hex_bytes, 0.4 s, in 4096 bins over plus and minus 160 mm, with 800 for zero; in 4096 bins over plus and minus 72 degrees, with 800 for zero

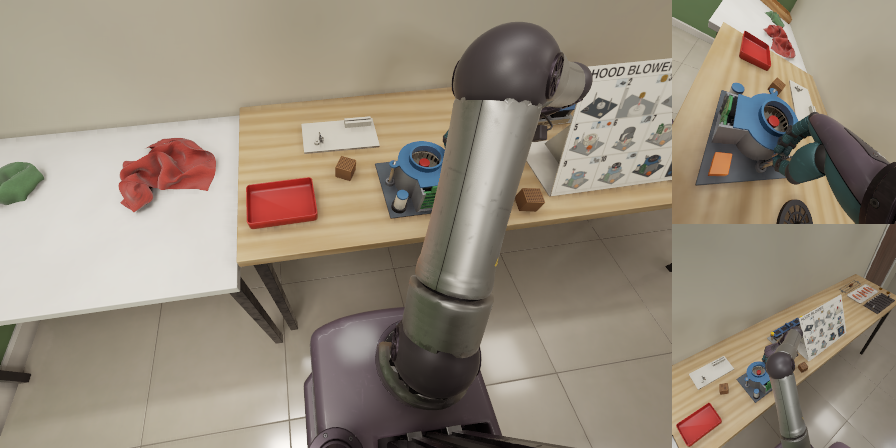R 295 546 530, -6 100 2, -95 -6 30, 5, tips 16 35 124, 23 53 124, 7 58 125, -10 42 57, -22 41 51. Base. Camera 646, 0 86 52, 100 0 0

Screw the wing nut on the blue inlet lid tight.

7F382B7F98017BBC75FFF8038307F37F47CC7F47F97E77F380380D7F3800800800800800800
